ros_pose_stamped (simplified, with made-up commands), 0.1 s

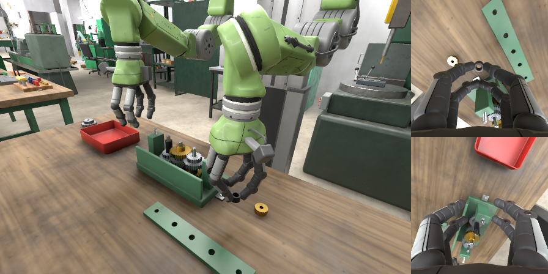R 532 -146 979, -1 0 -100, -93 -37 1, 50, tips 18 -33 147, 18 34 147, -18 33 146, -18 -32 146. L 552 171 920, -1 0 -100, 80 -60 -1, 12, tips 18 13 146, 18 -16 147, -18 -5 143, -18 6 143. Base. Camera 832 311 1176, -72 -54 -44, -61 79 3
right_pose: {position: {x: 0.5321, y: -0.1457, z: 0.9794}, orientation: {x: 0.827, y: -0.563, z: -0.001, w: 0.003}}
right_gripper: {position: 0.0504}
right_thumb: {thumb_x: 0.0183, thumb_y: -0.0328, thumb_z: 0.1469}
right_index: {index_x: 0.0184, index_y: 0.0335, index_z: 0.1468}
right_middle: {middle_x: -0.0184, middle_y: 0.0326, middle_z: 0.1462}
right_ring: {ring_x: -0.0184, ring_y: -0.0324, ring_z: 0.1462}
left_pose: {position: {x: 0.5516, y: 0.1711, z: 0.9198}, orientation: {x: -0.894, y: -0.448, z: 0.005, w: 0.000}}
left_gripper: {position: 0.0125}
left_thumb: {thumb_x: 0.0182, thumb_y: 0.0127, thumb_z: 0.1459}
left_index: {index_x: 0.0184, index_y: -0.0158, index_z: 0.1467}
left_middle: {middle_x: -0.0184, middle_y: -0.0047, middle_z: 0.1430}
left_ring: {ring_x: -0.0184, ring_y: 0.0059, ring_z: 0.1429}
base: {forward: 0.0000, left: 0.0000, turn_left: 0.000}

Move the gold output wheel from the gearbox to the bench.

right_pose: {position: {x: 0.5305, y: -0.0912, z: 0.9795}, orientation: {x: 0.788, y: -0.615, z: -0.002, w: -0.001}}
right_gripper: {position: 0.0505}
right_thumb: {thumb_x: 0.0183, thumb_y: -0.0328, thumb_z: 0.1461}
right_index: {index_x: 0.0184, index_y: 0.0338, index_z: 0.1460}
right_middle: {middle_x: -0.0184, middle_y: 0.0325, middle_z: 0.1463}
right_ring: {ring_x: -0.0184, ring_y: -0.0325, ring_z: 0.1463}
left_pose: {position: {x: 0.5528, y: 0.1716, z: 0.8750}, orientation: {x: -0.881, y: -0.472, z: 0.000, w: -0.001}}
left_gripper: {position: 0.0000}
left_thumb: {thumb_x: 0.0183, thumb_y: -0.0033, thumb_z: 0.1380}
left_index: {index_x: 0.0184, index_y: 0.0101, index_z: 0.1344}
left_middle: {middle_x: -0.0184, middle_y: 0.0113, middle_z: 0.1341}
left_ring: {ring_x: -0.0184, ring_y: -0.0094, ring_z: 0.1349}
